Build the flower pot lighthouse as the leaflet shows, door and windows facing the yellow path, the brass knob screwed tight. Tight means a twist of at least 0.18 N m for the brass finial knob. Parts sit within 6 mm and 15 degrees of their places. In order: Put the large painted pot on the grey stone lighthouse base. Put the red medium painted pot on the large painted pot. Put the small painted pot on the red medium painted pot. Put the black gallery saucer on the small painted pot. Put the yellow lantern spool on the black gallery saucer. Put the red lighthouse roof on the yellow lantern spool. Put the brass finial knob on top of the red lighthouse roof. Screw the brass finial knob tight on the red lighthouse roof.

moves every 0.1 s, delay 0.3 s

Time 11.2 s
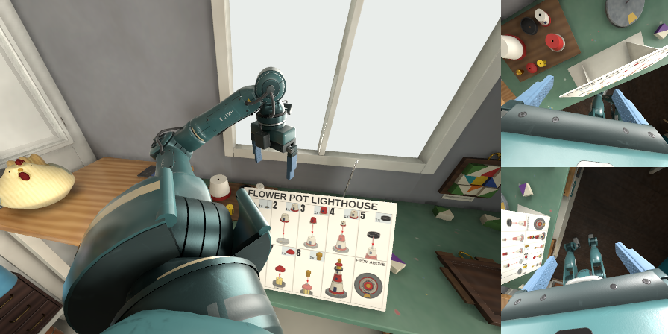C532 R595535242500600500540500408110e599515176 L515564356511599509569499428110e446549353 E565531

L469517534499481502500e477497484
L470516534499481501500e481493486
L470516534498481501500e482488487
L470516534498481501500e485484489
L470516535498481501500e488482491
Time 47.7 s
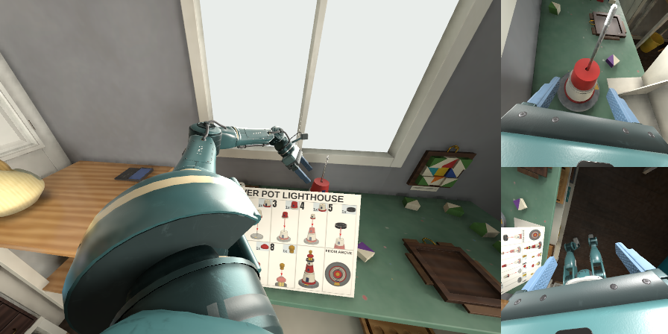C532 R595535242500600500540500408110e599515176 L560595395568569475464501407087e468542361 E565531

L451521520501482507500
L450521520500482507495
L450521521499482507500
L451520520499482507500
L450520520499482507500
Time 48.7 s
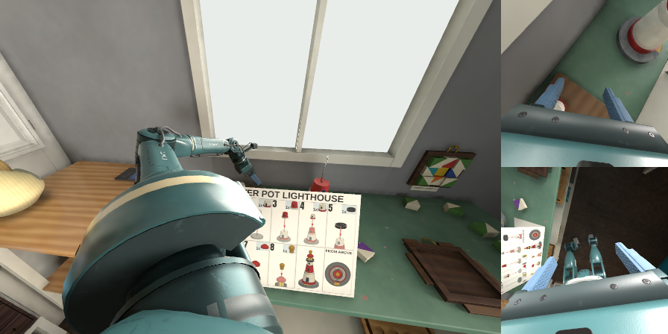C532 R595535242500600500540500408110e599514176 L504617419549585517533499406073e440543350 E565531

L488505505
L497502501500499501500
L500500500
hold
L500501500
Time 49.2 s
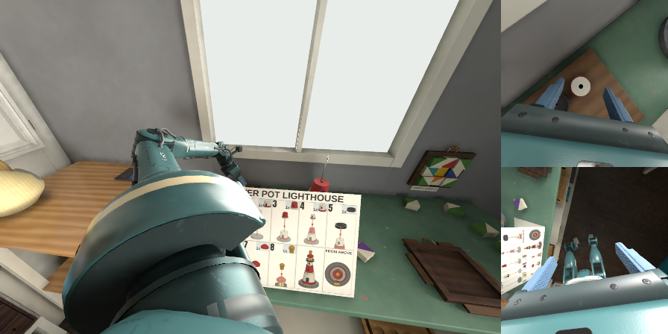C532 R595535242500600500540500408110e599514176 L489623424540589522550500413073e440543350 E565531

L501508502
L502517503
L503523503500500499500
L503525503
L502521502
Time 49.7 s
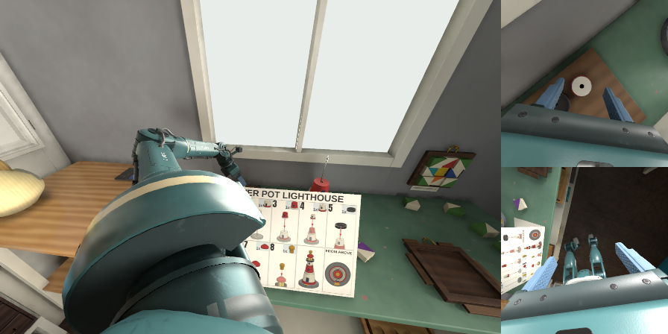C532 R595535242500600500540500408110e599514176 L489626425539589523550500413073e442543351 E565531

L501516501
L499508500
L499503500
hold
L500500500500500500495
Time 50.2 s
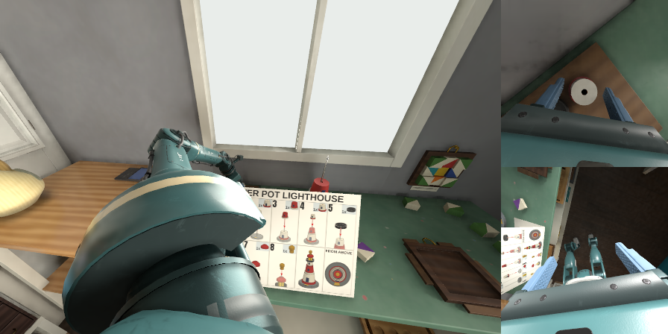C532 R595535242500600500540500408110e599514176 L490636426540589523550500413073e449545355 E565531

hold
L500500500500500500495
hold
L501500500500500500495
hold
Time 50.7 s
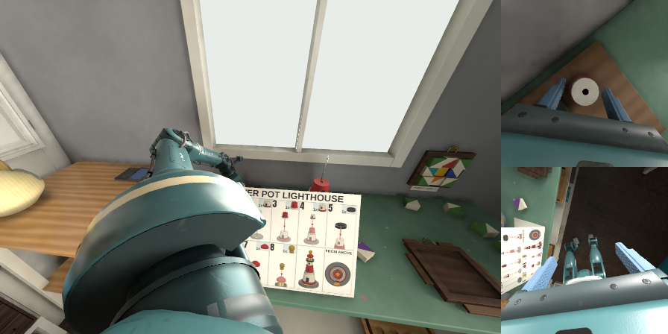C532 R595535242500600500540500408110e599514176 L490637426540589523550500413064e449545355 E565531

L500500500500500500495
hold
L500500500500500500495
hold
L500500500500500500495
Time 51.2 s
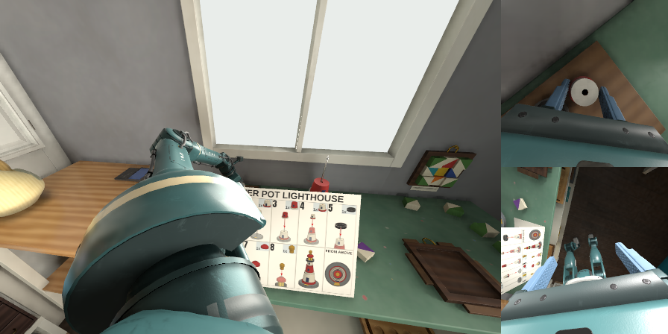C532 R595535242500600500540500408110e599514176 L490637426540589523550500413054e449545355 E565531

hold
L500500500500500500495
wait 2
L500492500
L501484499
L507472495
L515463491
L523459487500499501500
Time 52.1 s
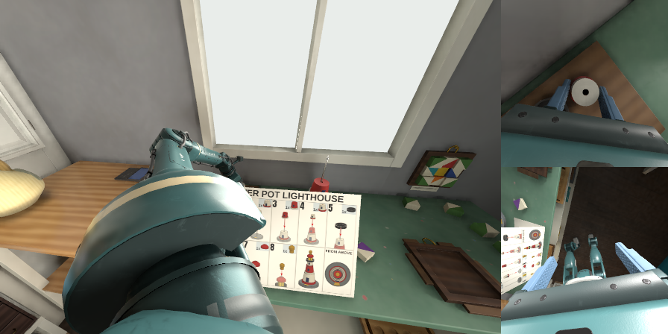C532 R595535242500600500540500408110e599514176 L490634426539589523550500413051e447544354 E565531

L530461483
L535462481500499500500
L535462481500498500500
L535462481
L535462481499499500500
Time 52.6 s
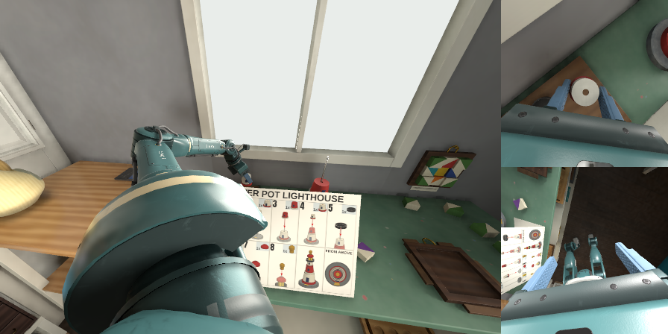C532 R595535242500600500540500408110e599514176 L502615419539589523551500414051e438541349 E565531

L536463480500499500500
L536463480500499500500
L536462480
L535462481500499500500
L536464480500498500500
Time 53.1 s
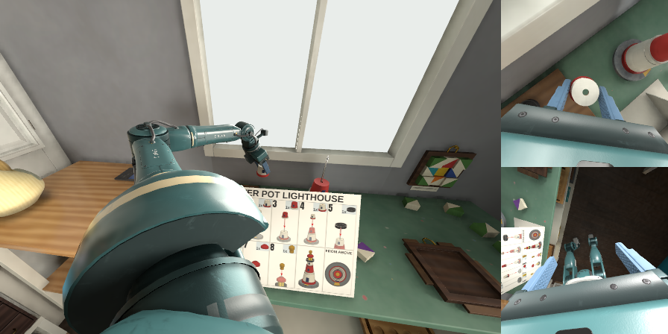C532 R595535242500600500540500408110e599514176 L521594408538589525553501415051e441540351 E565531

L537465479
L538467479
L540470478500499500500
L543474477
L545478476500499500500e542496510
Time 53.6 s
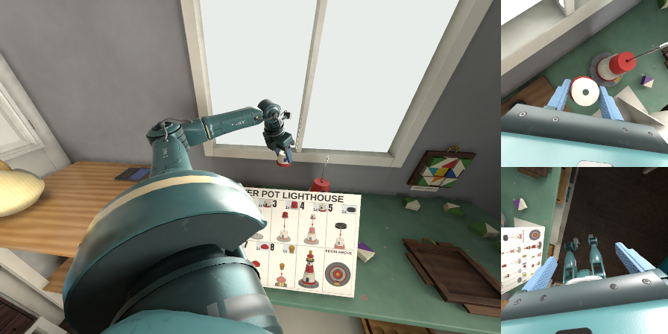C532 R595535242500600500540500408110e599514176 L538576398538589525555501416051e450540355 E565531

Re500499499 L546483475500499500500e542493508
L545488475500498499500
L535493480
L523497487
L511499494
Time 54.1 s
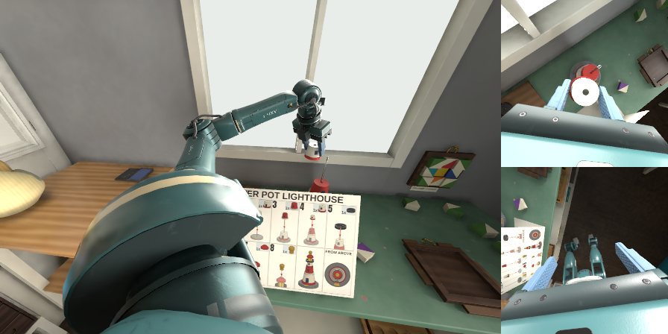C532 R595536242500600500540500408110e599515176 L564563384537589526556501417051e476539362 E565531

L504500498
hold
hold
L502501512
L505504524
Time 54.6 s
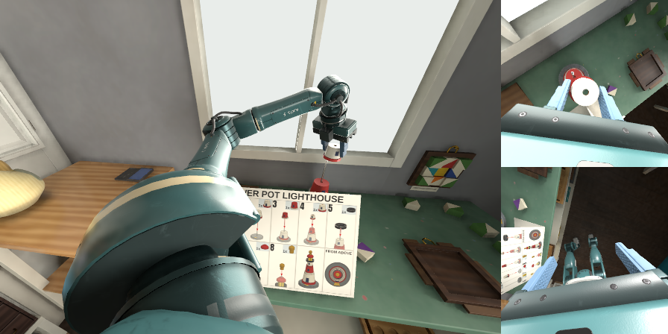C532 R595535242500600500540500408110e599514176 L573561379538589526557500418051e482539362 E565531

L505515526
L504525520500500500500
L502528511
L500524504
L500514500
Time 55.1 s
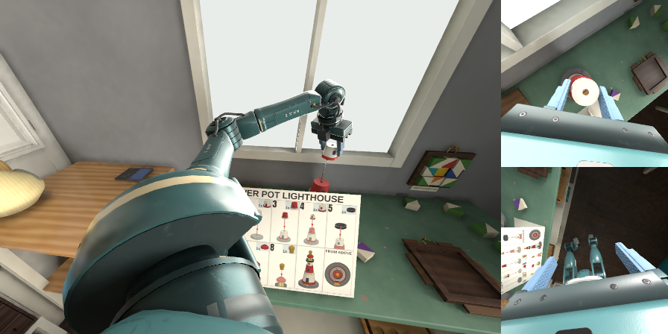C532 R595535242500600500540500408110e599514176 L574566387537589526557500418051e484539362 E565531

hold
hold
hold
hold
L500502500
L500505500
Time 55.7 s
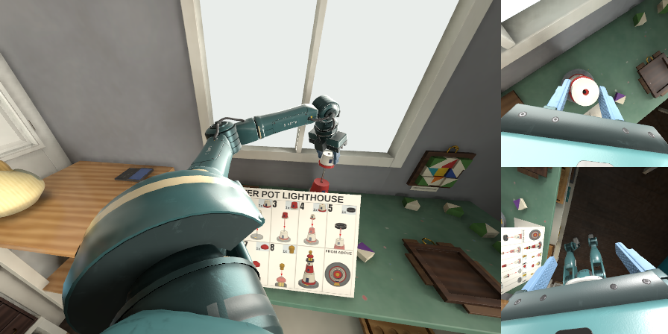C532 R595535242500600500540500408110e599514176 L575574389538589526557500418051e483542362 E565531

L499511500
L499517500
L500524501
L500531501
L500533500
L500531500
